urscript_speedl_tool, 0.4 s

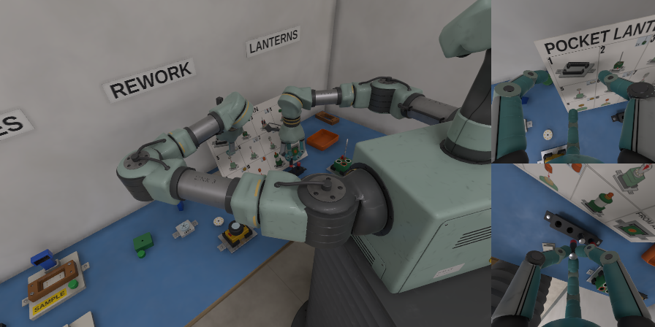R 118 599 766, 0 100 0, 81 -1 59, 9, tips 0 -12 146, 11 6 146, -11 7 146. L -125 473 741, -29 74 60, 66 -30 69, 87, tips 0 52 147, 45 -25 147, -45 -26 147. Base. Camera 717, -6 63 78, 100 10 0

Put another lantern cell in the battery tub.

speedl(in_tool([-0.087, 0.190, -0.034, 0.01, -0.01, 0.52]), a=5) # right
rq_move(255) # right
set_thumb([0.000, 0.004, -0.002]) # right
set_index([-0.007, -0.004, -0.004]) # right
set_middle([0.005, -0.005, -0.004]) # right
speedl(in_tool([0.000, 0.001, 0.000, 0.00, 0.00, 0.00]), a=5) # left
rq_move(98) # left
set_thumb([0.000, 0.000, 0.000]) # left
set_index([0.000, 0.000, 0.000]) # left
set_middle([0.000, 0.000, 0.000]) # left
set_base([0.000, 0.000, 0.000])
